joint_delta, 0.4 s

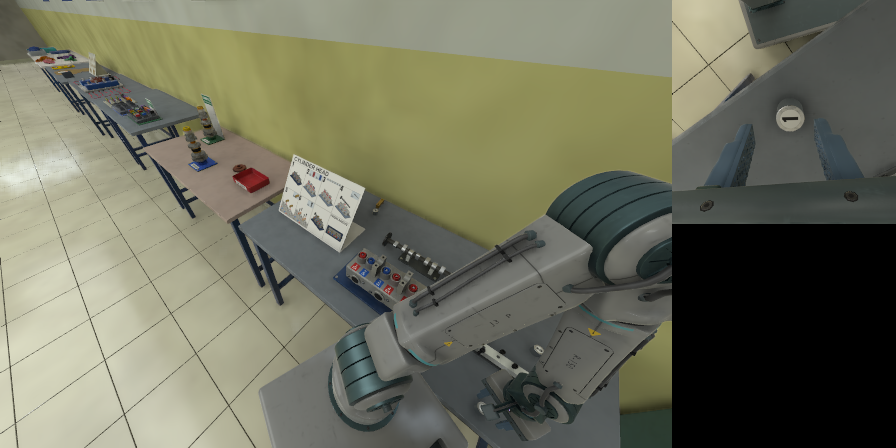R joints 103 33 -25 139 52 16 -75, -130 -263 62, -1 0 -100, 98 -18 -1, 50. Torso joints 604. Base. Head -29 45. Camera -5 110 778, 62 -35 -70, -49 -87 0

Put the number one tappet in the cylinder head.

R583536601496565440438500 B500500500
